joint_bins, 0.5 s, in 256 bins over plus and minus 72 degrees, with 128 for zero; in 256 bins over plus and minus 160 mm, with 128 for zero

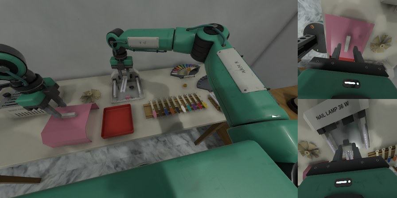R joints 104 9 -101 74 -74 86 -107, 645 27 114, 0 0 -100, -17 -99 0, 31. L joints 135 62 -124 128 -70 84 -35, 434 296 146, 0 0 -100, 100 -5 0, 40. Torso joints 494. Base. Head -12 49. Camera 131 -13 482, 64 -13 -75, -20 -98 0

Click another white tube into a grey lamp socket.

123 119 127 116 125 126 110 0 128 128 128 128 128 128 128 93 128 128 128 128 128 128
